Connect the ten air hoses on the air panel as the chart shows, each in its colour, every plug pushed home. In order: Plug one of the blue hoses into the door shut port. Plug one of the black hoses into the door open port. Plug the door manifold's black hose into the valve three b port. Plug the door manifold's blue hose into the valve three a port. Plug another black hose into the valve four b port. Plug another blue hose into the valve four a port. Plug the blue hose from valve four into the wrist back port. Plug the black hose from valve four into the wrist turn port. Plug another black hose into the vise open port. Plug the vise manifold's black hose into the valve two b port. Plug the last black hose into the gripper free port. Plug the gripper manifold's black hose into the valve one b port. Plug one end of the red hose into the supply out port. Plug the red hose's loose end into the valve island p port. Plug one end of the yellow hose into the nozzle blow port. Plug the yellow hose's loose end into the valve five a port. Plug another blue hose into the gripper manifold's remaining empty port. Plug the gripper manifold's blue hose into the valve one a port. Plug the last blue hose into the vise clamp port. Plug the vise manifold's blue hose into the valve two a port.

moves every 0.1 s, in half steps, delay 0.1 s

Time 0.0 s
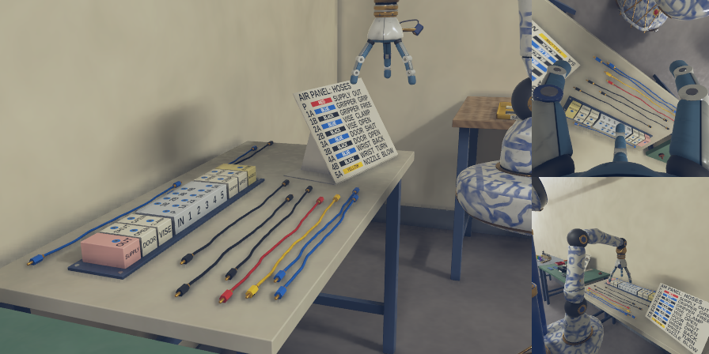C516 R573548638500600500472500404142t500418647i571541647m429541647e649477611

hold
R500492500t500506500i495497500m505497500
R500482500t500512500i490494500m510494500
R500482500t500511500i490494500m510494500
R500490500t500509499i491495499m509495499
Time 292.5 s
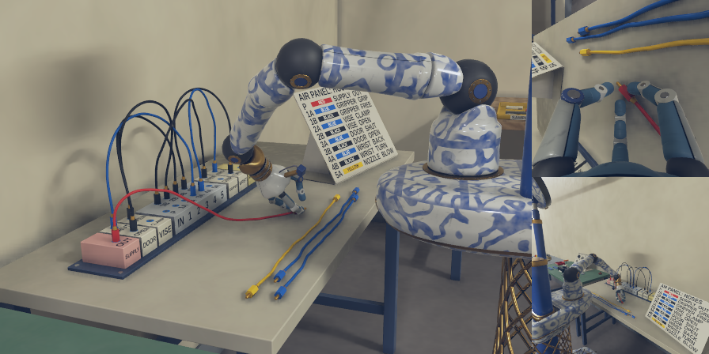C516 R515627623556571543445571456024t500480646i517510647m483510646e515530544

R500512500
Rm500503501
hold
Ri501506501m500505502
Rt500503500i498503501m502504501
Rt500505500i496502501m504502501
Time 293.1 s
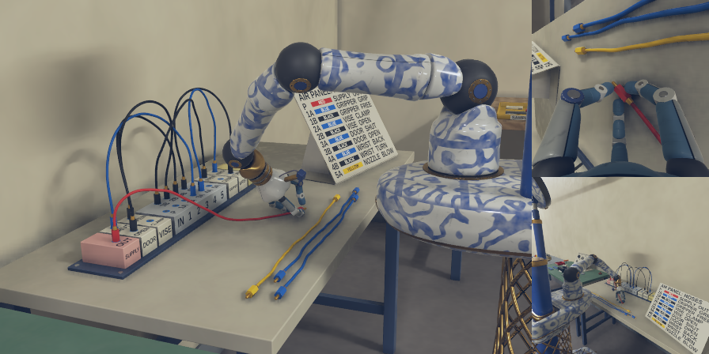C516 R515629623555571544444571456021t500480646i517506646m483506645e515531545

Ri496501501m504501501
Rt500505500i496501501m504501501
Rt500502499i497502499m503502499
Rt500508496i488497494m511497494
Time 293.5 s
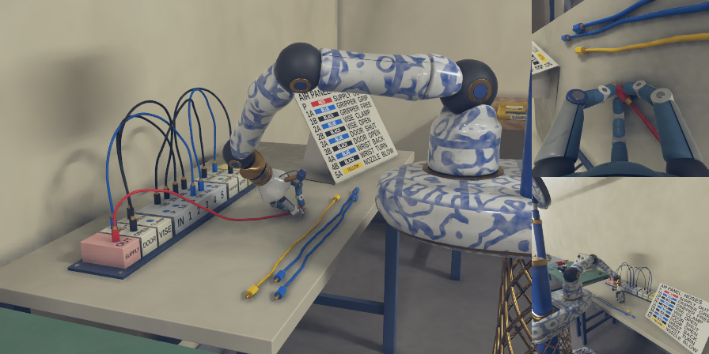C516 R515629623555571544444571456014t500486647i514504646m486504646e515531545

Rt500515491i478491487m521492487
Rt500519488i473488481m527488481
R500502500m526489482
Rt500513492i477493485m523492485
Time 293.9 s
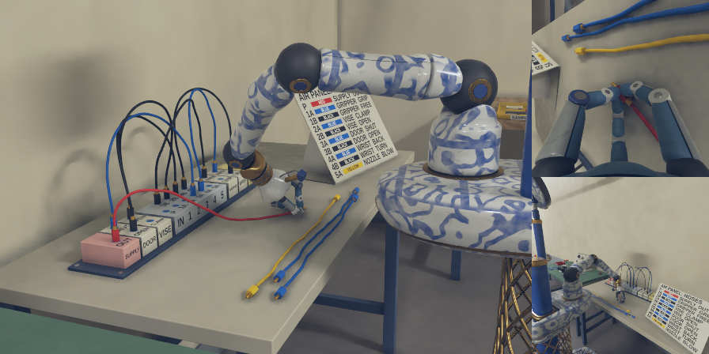C516 R515629623556571544444571456004t500492643i511501644m489502644e515532545

Rt500514492i476492484m523491484
Ri476492483m524491484
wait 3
R500502500
R500500500
R500498500
R500492500
R499478498501500502500e504486488
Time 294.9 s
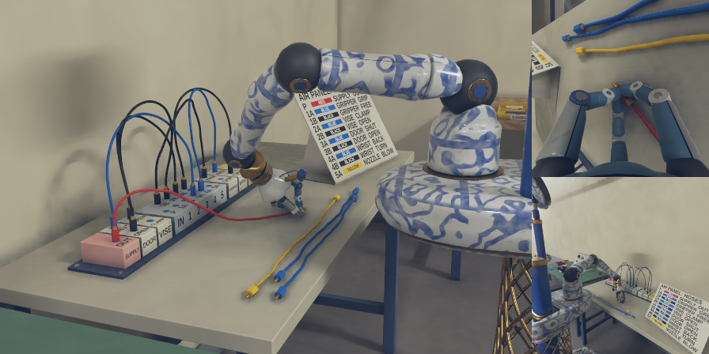C516 R515629623556571544445571456003t500493642i511502644m489502644e515531545

R497462497
R493452494503502507500
R487450494503504514500
R480452488504506522500
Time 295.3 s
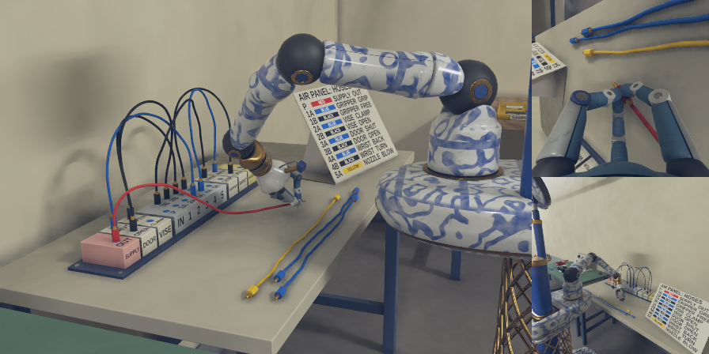C516 R514622622554572544442569457003t500494642i511502644m489502644e517526542

R473454485504508528500
R469456482504512533500
R468458483503512535500
R468460483503512535500
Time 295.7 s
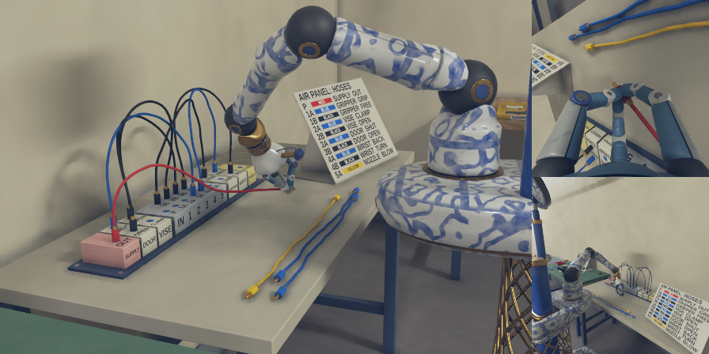C516 R509612619541580543427557463003t500494642i511502644m489502644e521513539

R467460481503514535500e527452481
R464464480501514536500e528458483
R462472480500514534500
R462482478500514534500
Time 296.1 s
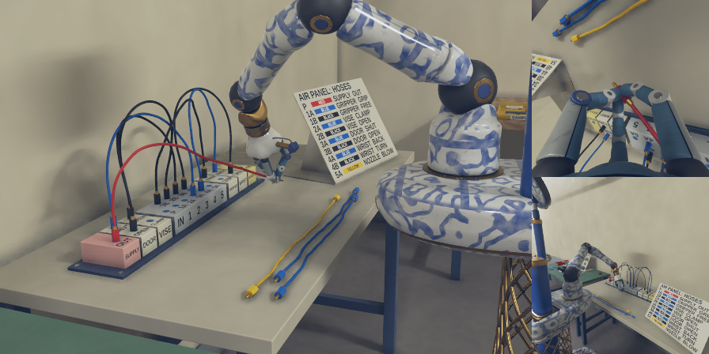C516 R500604615522588542411535472003t500494642i511502644m489502644e527502535

R458490475498512535500
R453496473497512536500
R454498475497514536500
R454500475495514536500
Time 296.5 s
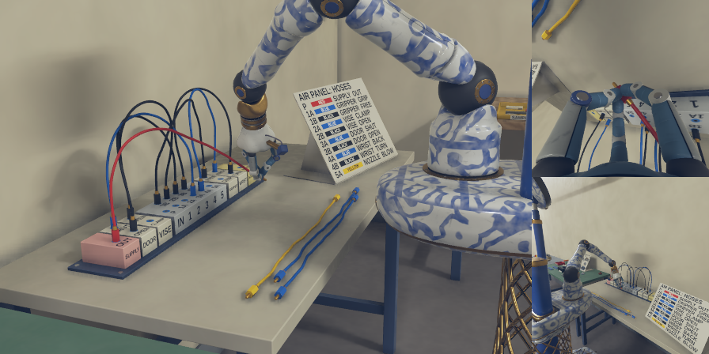C516 R491601609502592540402511482002t500495642i511502644m489502644e531496534

R453500473495514536500
R453500473494514534500
R453500473492514535500
R454502475490514536500
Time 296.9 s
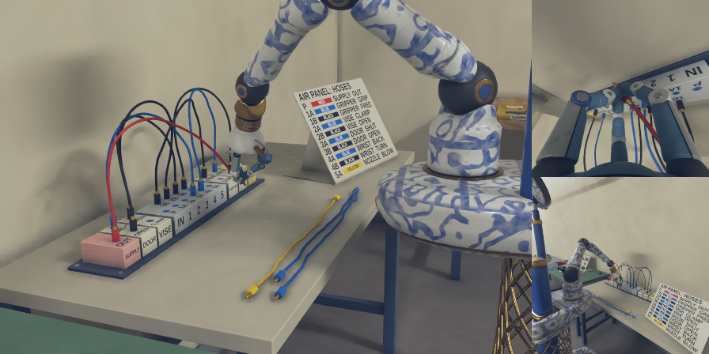C516 R480601604482591537402484493002t500495642i511502644m489502644e534493534

R453502473490512536500
R453502473490512534500
R453502473488512535500
R453504473488510535500
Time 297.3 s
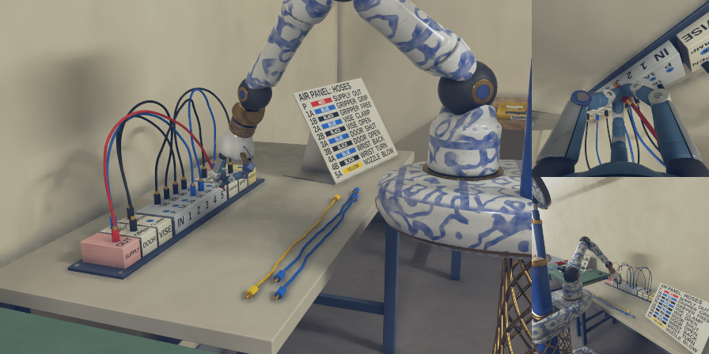C516 R469602598463586534409459505002t500495642i511502644m489502644e536489541

R454504475488510535500
R451502474486510535500
R449502475485510534500
R446508482486508529500
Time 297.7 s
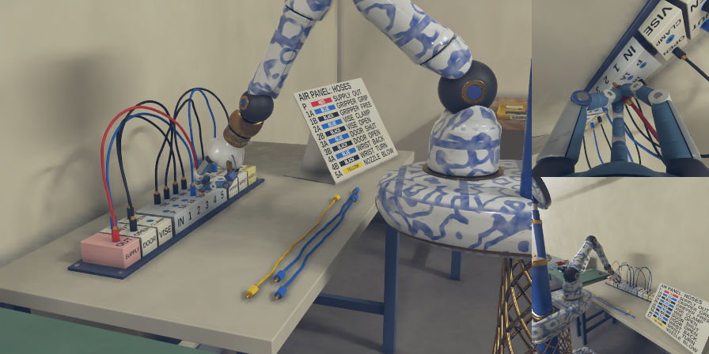C516 R458603592445578531423439517002t500495642i511502644m489502644e537487559

R445516491489504521500
R448520503492500514500e478540543
R451520512497500508500e477540530
R459516516
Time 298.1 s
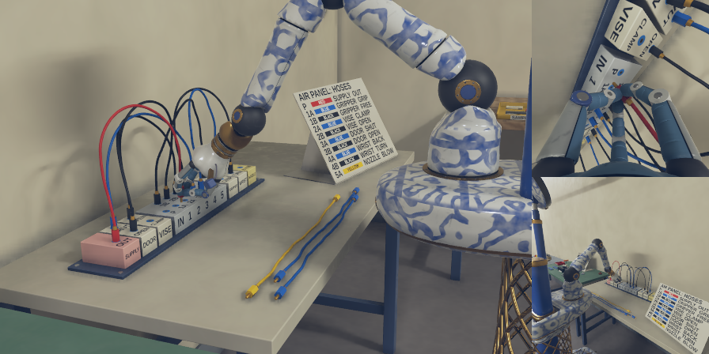C516 R446605590435571529434429526002t500495642i511502644m489502644e533494570

R468512512
R483506506
R494502502
hold
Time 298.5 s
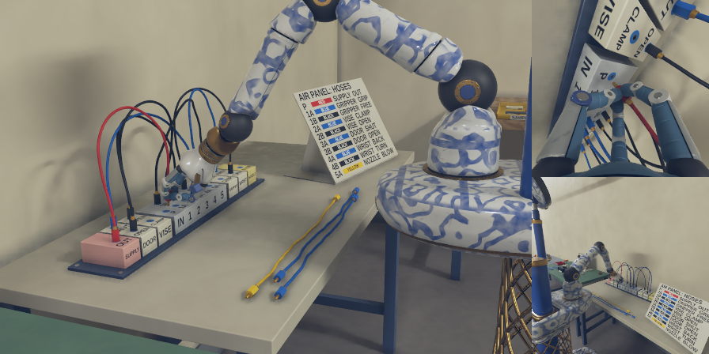C516 R439608593434570528435428527002t500495642i511502644m489502644e530499571

hold
R494506500499500498500
R489512498499500496500
R490510497
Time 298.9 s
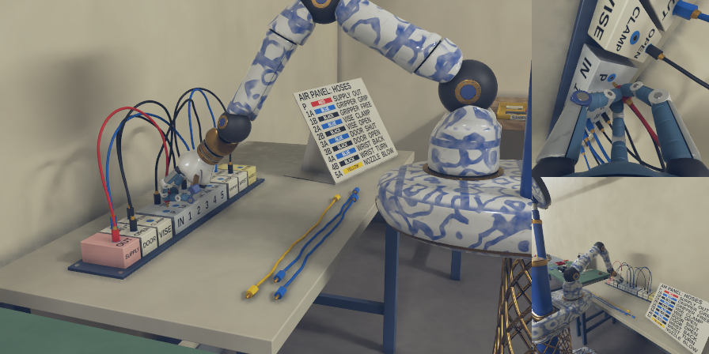C516 R438609593435570528435429527002t500495642i511502644m489502644e529500571

R497506497
R503504501
R503504501
R500506500
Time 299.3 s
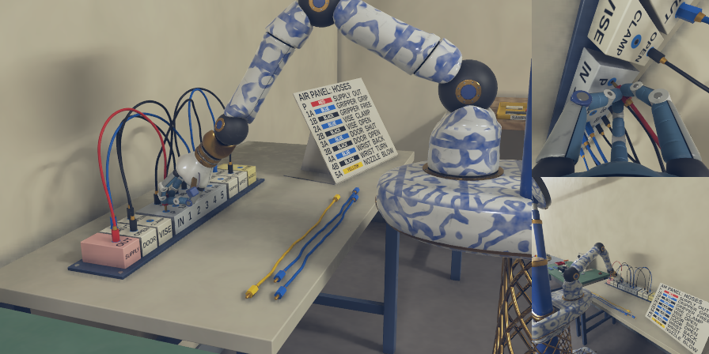C516 R438610593435571528434430527002t500495642i511502644m489502644e528502570

R500506500
R500506500
R500506500
R500506500
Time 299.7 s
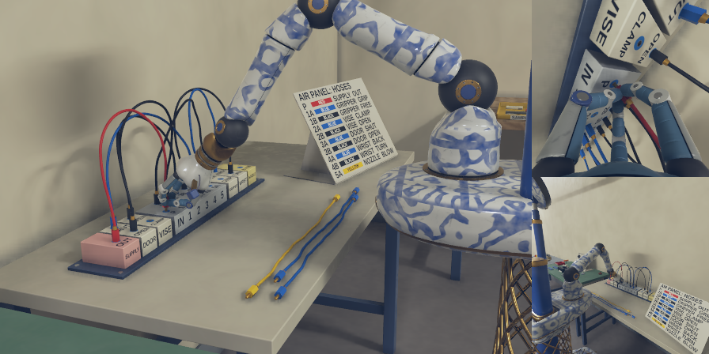C516 R438612593435571528434429527002t500495642i511502644m489502644e527503571

hold
hold
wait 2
Rt500513491i473488479m527489479
R500506500499500496500t500515489i471487476m530487476
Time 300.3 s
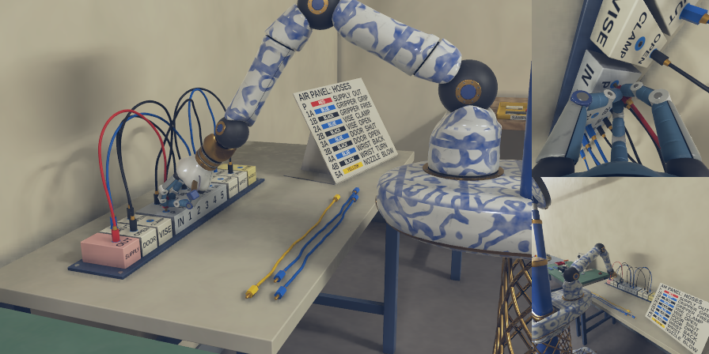C516 R438612593435571528435429527002t500495641i511502644m489502644e527503571

R500510500498500494500i470487475m530487475
R500512500497500493500t500515489
R500510500497500493500
R502512499497500493500
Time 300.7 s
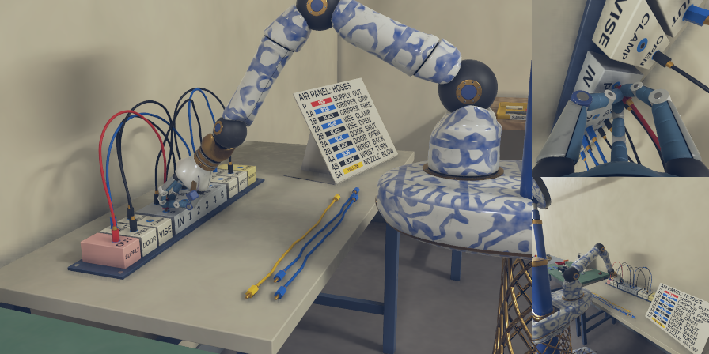C516 R438613593437573527432432528001t500496640i511503644m488502644e527503569

R502514499497500493500
R502516499497500493500
R502518499497500493500
R504520499
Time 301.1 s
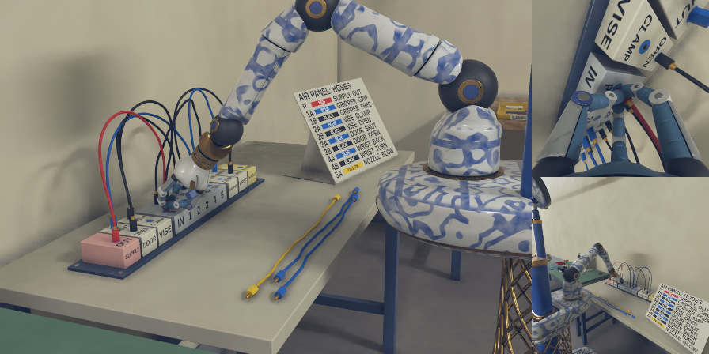C516 R438614593440576526430435529000t500499639i511504644m488503645e526504566

R504522499t500511492
hold
hold
hold
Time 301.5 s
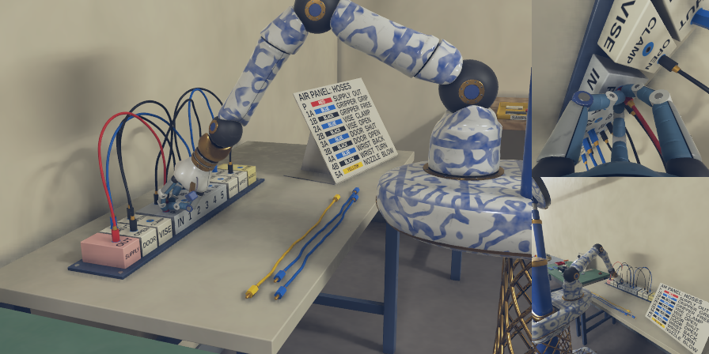C516 R438615593441576525429436529000t500499639i511504645m488504645e525505565

hold
hold
hold
hold
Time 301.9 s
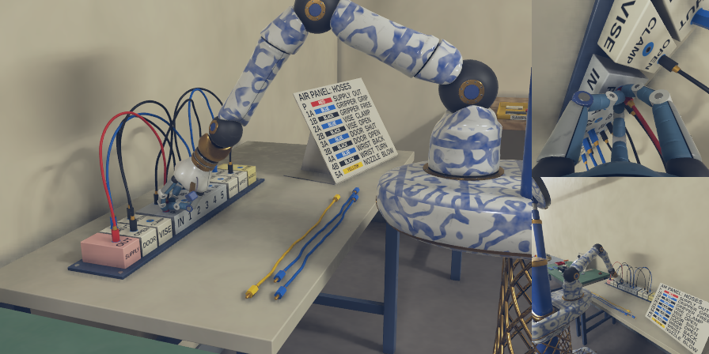C516 R438615593441576525429435529000t500499639i511504645m488504645e525505565

R502508499t500509493i472485476m529486476
R502500499t500501499i482491487m519492487
R504492499t500488505i498501498m503501498
R506482498t500482508i506506502m495507502
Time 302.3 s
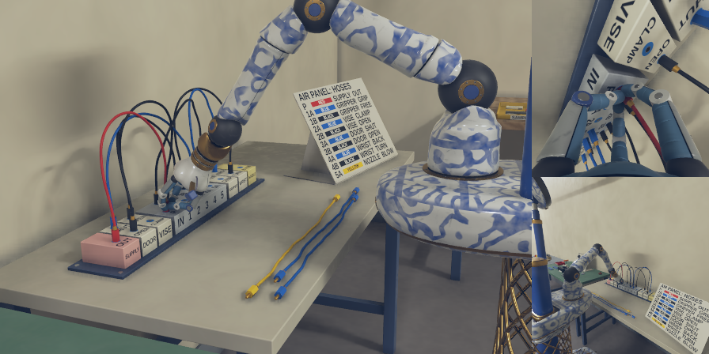C516 R438615593441577525429436529001t500498639i511503644m488503645e525504564

R515476494t500484507i507508502m494508502
R522474491i507508503m493508503
R535476486i503503501m497503501
R550474481i501500500m499500500
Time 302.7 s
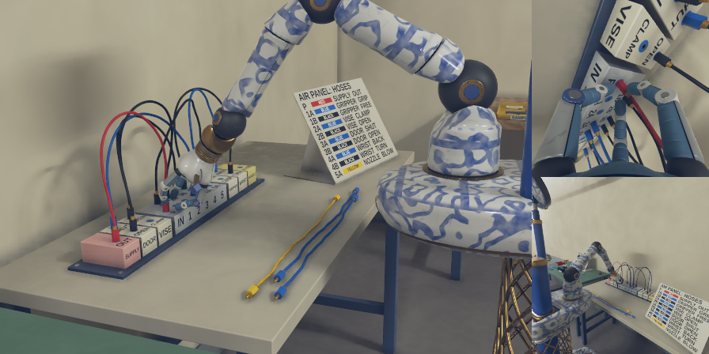C516 R442610591442577525428437529024t500481647i517511647m482511647e528500563

R566470481497500497500m501499500
R573466485493498494500
R579456493486498492500
R581444503481500490500
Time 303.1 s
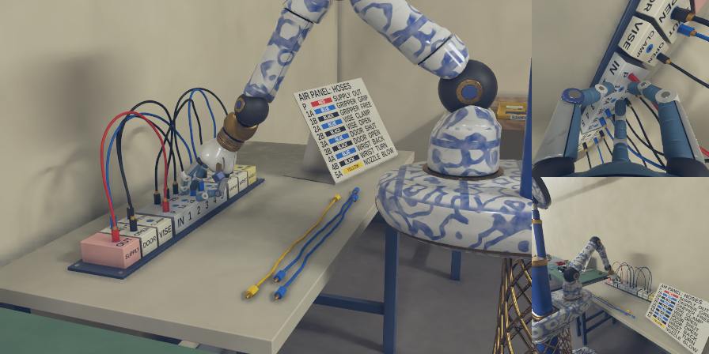C516 R456603587443579522427439531024t500480647i518510646m483510647e536489566

R580438512478500487500
R579434517476500488500
R580434518478498487500
R578438519483492485500
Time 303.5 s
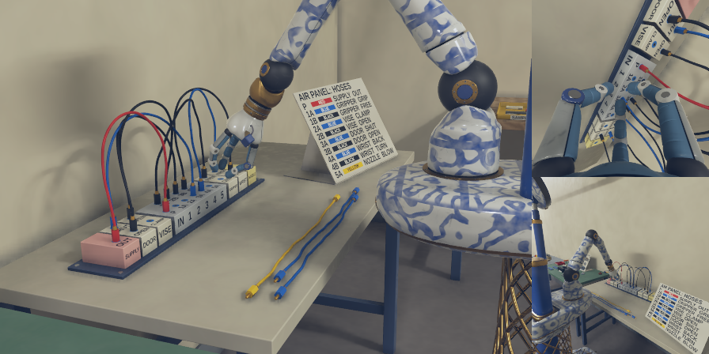C516 R471591589448585510423449538024t500480647i518510646m483510647e554475569

R573446523492486484500
R568460532499482481500
R559476537504480477500
R549488539507478474500
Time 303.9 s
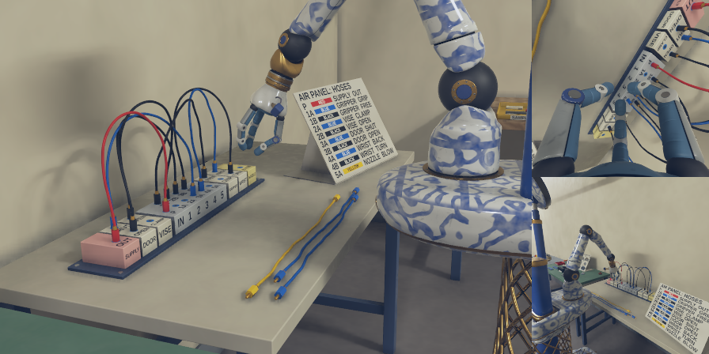C516 R490579594459591500414461532024t500480647i518510646m483510647e567467566

R543496539511478474500
R540500538513478473500
R538500537514478471500
R536500538514478471500
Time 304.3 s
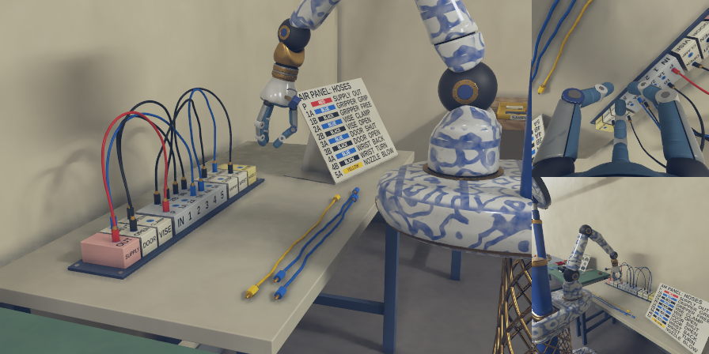C516 R500578602477597503404476514024t500480647i518510646m483510647e568467566

R535498536515478473500
R535498534518478474500
R536500531520478473500
R535502534520480475500
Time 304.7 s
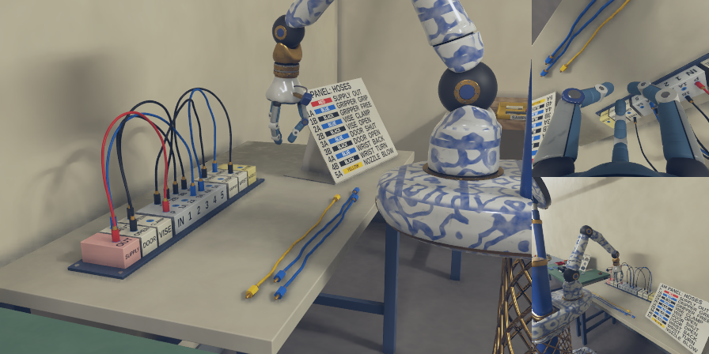C516 R508578610495599512400495496024t500480647i518510646m483510647e565468565

R534502532521480477500
R533506530521478477500
R531512525519476478500
R527522520517474476500
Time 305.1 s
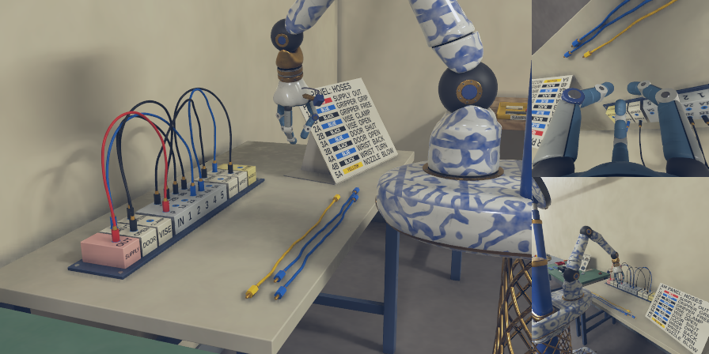C516 R516579617508596527403514481024t500480647i518510646m483510647e563469563

R525528516517474476500
R522532513514474475500
R523534510512474476500
R521534509512474476500
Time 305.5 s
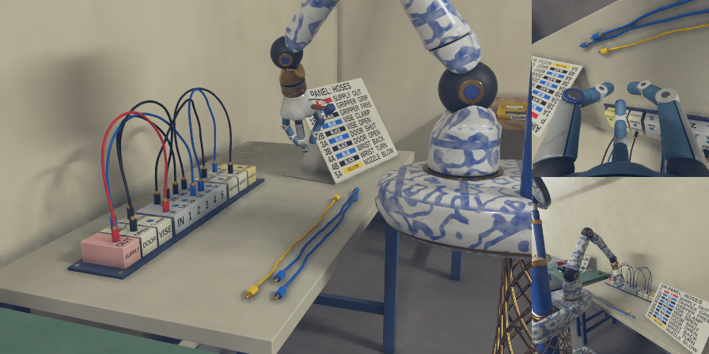C516 R521585620518590539412533465024t500480647i518510646m483510647e557471562

R523536508510474477500e458524480
R523536510510474477500e458526480
R523534510508474477500
R521534511507474478500
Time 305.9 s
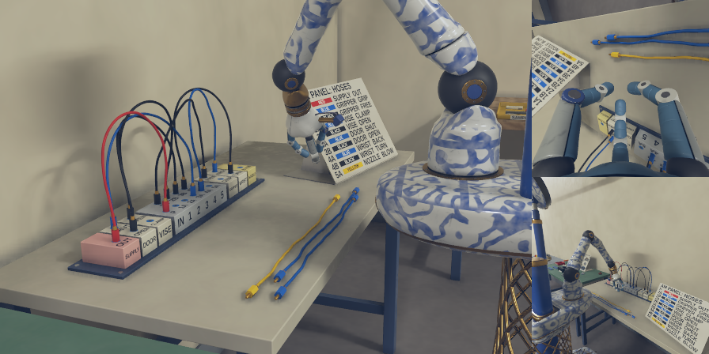C516 R527593623525583550428550452024t500480647i518510646m483510647e549476558

R523534510507474478500
R523536510507472478500
R523536510505474479500
R523536510503474480500
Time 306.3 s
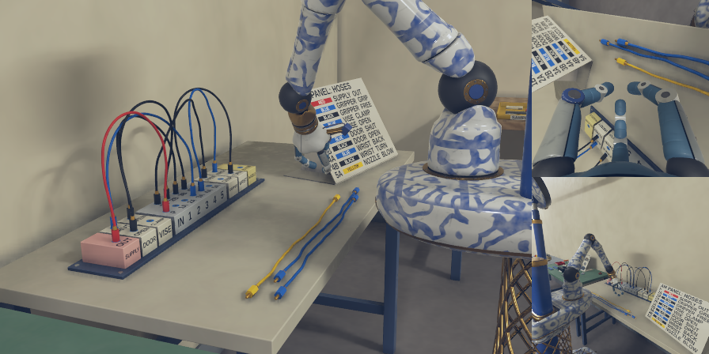C516 R532601626527576559448563442024t500480647i518510646m483510647e541483555

R526536511503474480500
R523538510502476482500
R518542512501482487500
R515544511501488491500
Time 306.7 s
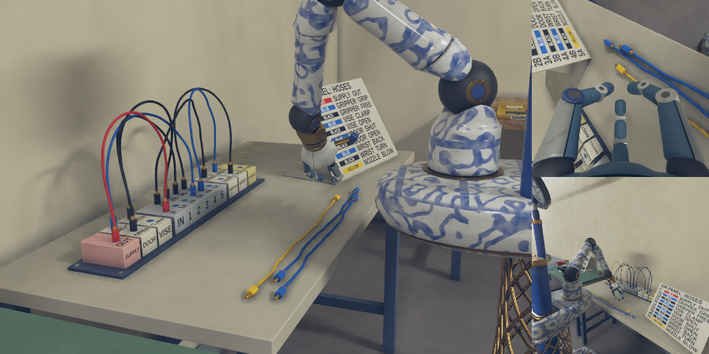C516 R536609628526572565469570435024t500480647i518510646m483510647e532492551

R508528505500494496500
hold
hold
hold
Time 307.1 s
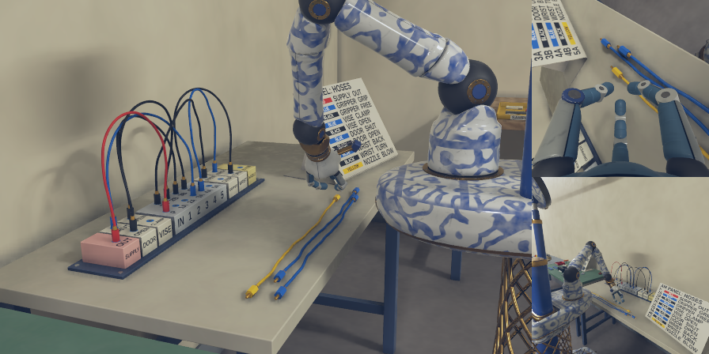C516 R538614629526571566474571434024t500480647i518510646m483510647e527499548

R501516504
R503528507
R502522506
R501508502500498500500
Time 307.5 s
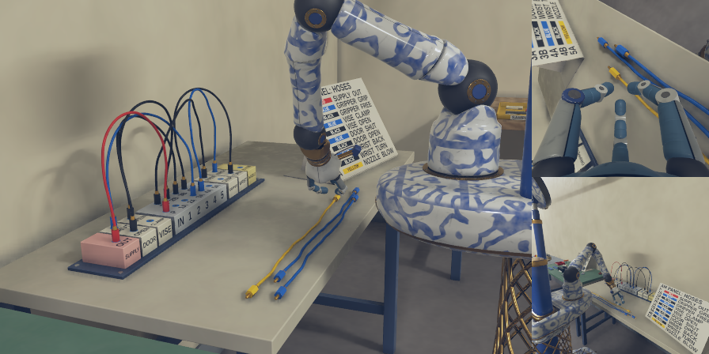C516 R538618630526570566474571434024t500480647i518510646m483510647e525503548

hold
hold
R503506520502500499500
R509512539502502499500
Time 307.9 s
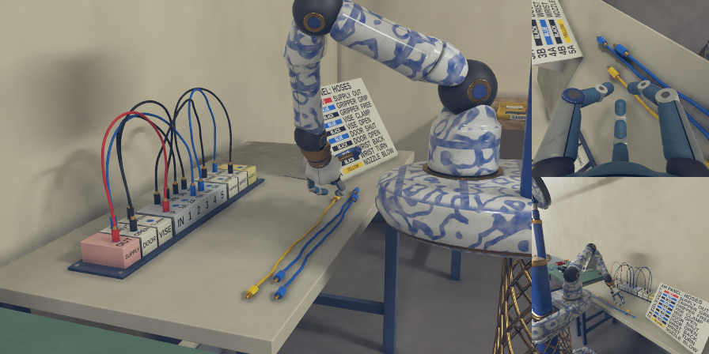C516 R538619631526570566475571434024t500480647i518510646m483510647e524505547

R512514547502502499500
R512514547
R510516543503500501500
R510518537
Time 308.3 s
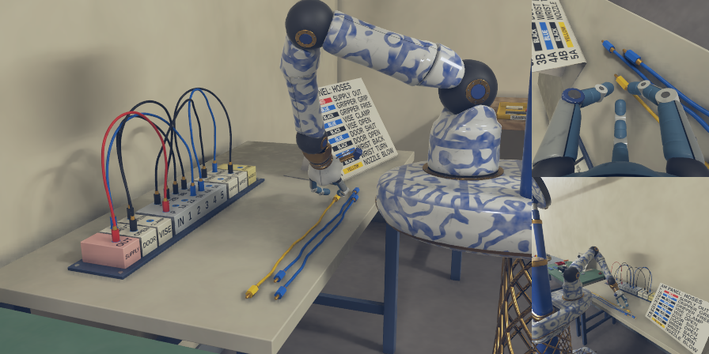C516 R541622641527569567474572436024t500480647i518510646m483510647e521511552

R504518526502500499500
R498518516
R495518508500498500500
R497514503500496500500
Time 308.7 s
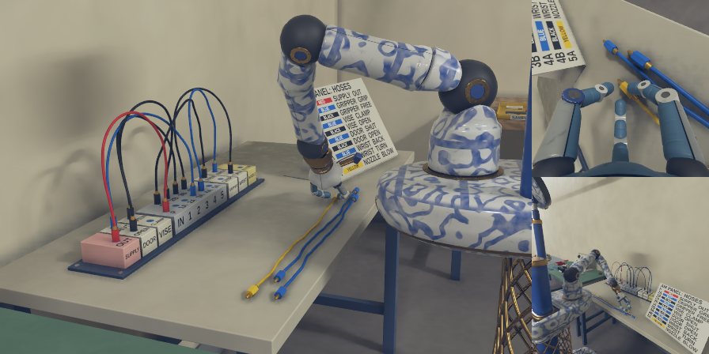C516 R541626646527569567474573436024t500480647i518510646m483510647e518519554

R501514502
R502518499i499500501
R500512500
Rm499504501
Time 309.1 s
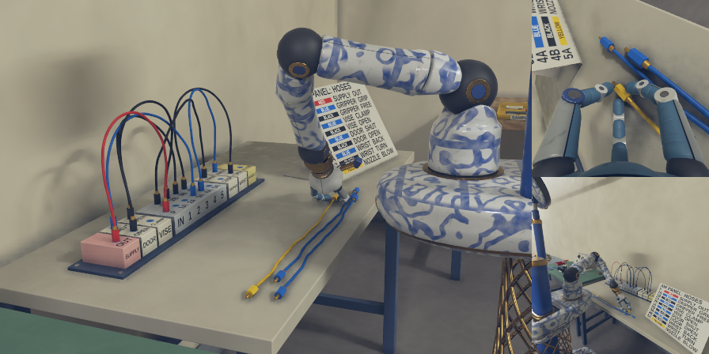C516 R541629646526568568476573436021t500480647i517506645m483505646e516525551

Ri500505501m499506501
Ri501506502
Rt500503500i497504502m502504502
R501506502t500506500i496502501m503502502
Ri495501501m504502501
R501506502t500505500i497503501
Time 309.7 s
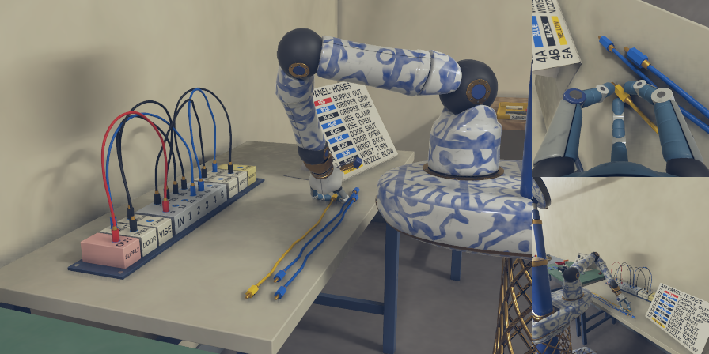C516 R541629646526569568476573436016t500483647i515504646m485505646e516525551

Rt500505497i492500497m507500497
Rt500512493i483494490m517495491
Rt500517489i475490483m525490484
Rt500516490i474490482m525490483
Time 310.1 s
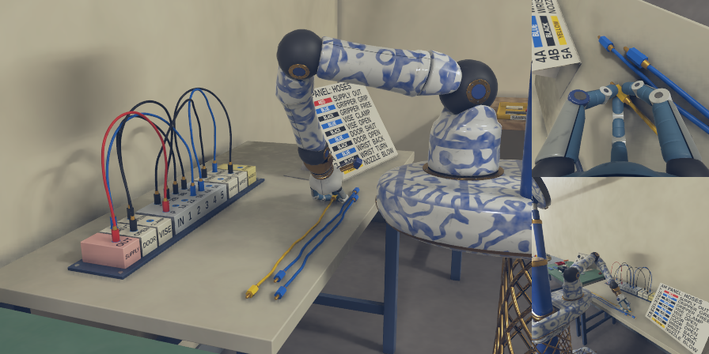C516 R541629647526568568476573436010t500488645i513503646m486503645e516526551

Rt500516490m525491483
Ri475493483
hold
Rt500514492m525492483
hold
R500502500
R500500500
R500498500
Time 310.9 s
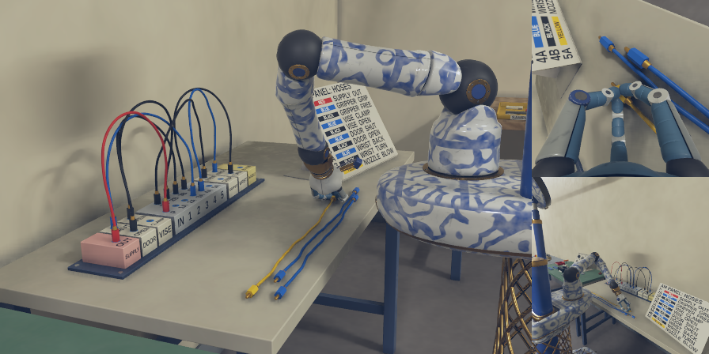C516 R541629647526568568476573436004t500492643i511500644m489501644e516526551

R500494500
R500478500t500512493i474492482m526491482
R500462500499502503500
R496456501499504509500
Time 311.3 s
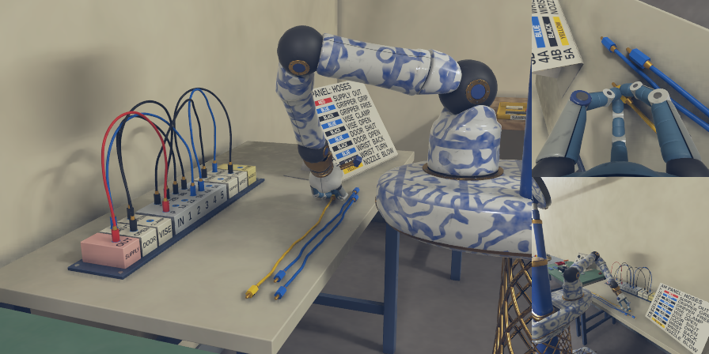C516 R541627647526569568476573436003t500494642i511501644m489502644e517522551

R493458505500504511500t500510494i473492481m526491481
R495474504501502508500
hold
R500498500t500512492i476491483m524491483
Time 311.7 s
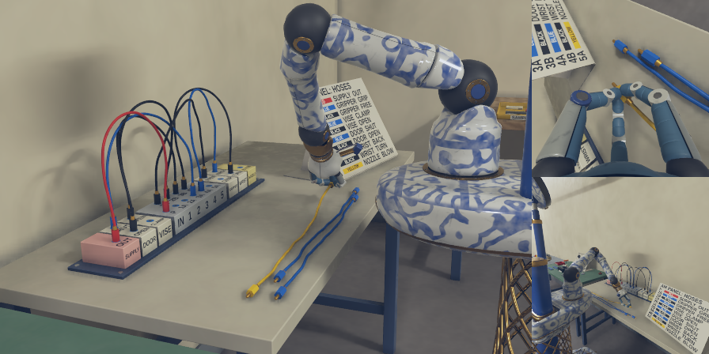C516 R540619647523570567469571436003t500494643i511502644m489502644e520514552

hold
hold
hold
hold
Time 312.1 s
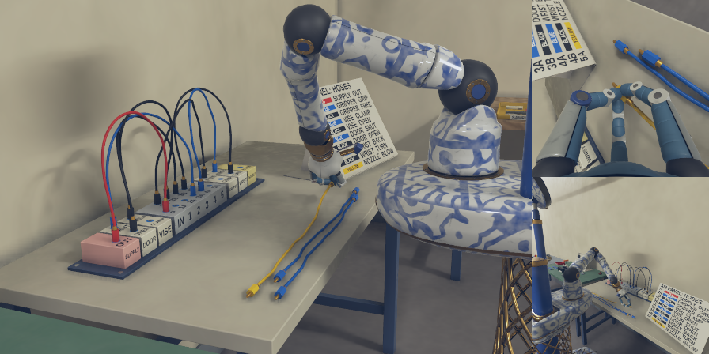C516 R540619647523570567469571437003t500494642i511502644m489502644e520514551

Ri475490482m525490482
hold
R497492503498504507500
R488478509498508518500
R482466515498512529500
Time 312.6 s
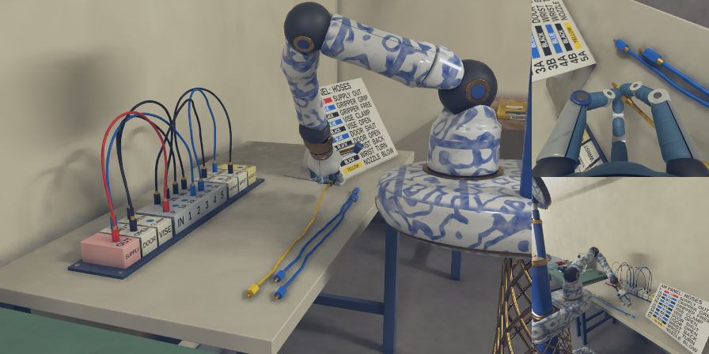C516 R540617648522571567465569437003t500494642i511502644m489502644e520513552

R479462517496514534500
R479466519496516534500
R479466519494516534500
R479464519494516534500
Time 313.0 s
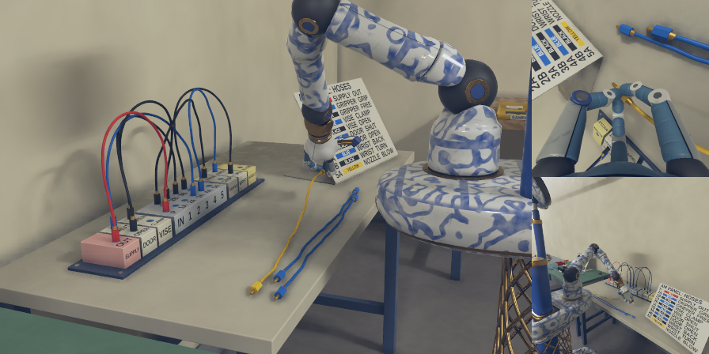C516 R535611651512576563446559440002t500494642i511502644m489502644e524505555

R477464519494516534500
R476468520492516535500
R476474520492518535500
R474482521490518534500
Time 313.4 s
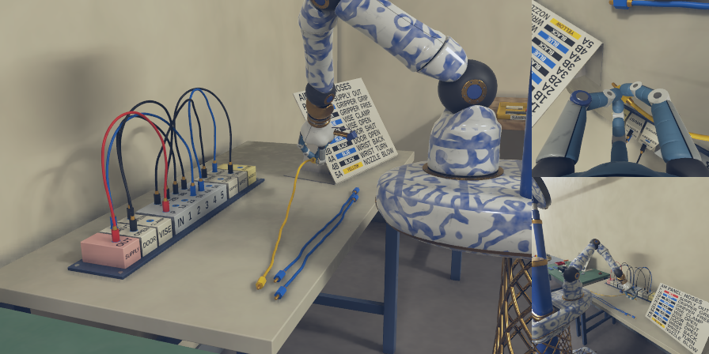C516 R529603656497581558423536447002t500495642i511501644m489502644e532494562

R471488524489516532500
R468492527489516532500
R468498527487518533500e526492550
R467500526487518533500e526496550
